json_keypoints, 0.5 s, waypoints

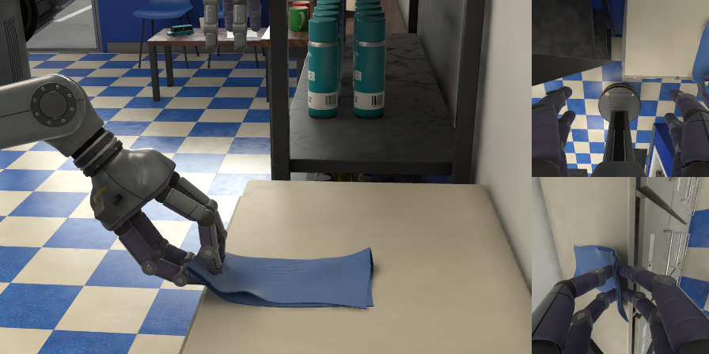R 544 -363 39, 65 0 -76, -76 0 -65, 2, tips 22 -16 175, 22 5 175, -22 10 178, -22 -9 177. L 533 2 265, 0 0 -100, 0 -100 0, 151, tips 22 88 176, 22 -88 176, -22 -88 176, -22 88 176. Camera 728 -1153 479, -12 92 -37, 99 12 -3
{"right": {"points": [466.5, -363.0, 130.5, 552.4, -362.8, 46.0, 535.7, -362.9, 31.9], "thumb": [22.0, -16.1, 175.0], "index": [22.1, 5.0, 175.1], "middle": [-22.1, 9.9, 177.9], "ring": [-22.1, -8.8, 177.1]}, "left": {"points": [533.3, 2.4, 385.3, 533.4, -83.2, 265.3, 533.4, 88.1, 265.3], "thumb": [22.1, 87.6, 175.9], "index": [22.1, -87.6, 175.9], "middle": [-22.1, -87.6, 175.9], "ring": [-22.1, 87.7, 175.9]}}

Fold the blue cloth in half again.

{"right": {"points": [541.9, -363.0, 202.6, 601.4, -362.5, 97.9, 583.3, -362.6, 89.5], "thumb": [22.0, -10.1, 172.6], "index": [22.1, -6.3, 169.8], "middle": [-22.1, -9.5, 169.4], "ring": [-22.1, 8.0, 169.8]}, "left": {"points": [534.9, 2.9, 384.4, 534.8, -82.8, 264.5, 534.9, 88.5, 264.4]}}
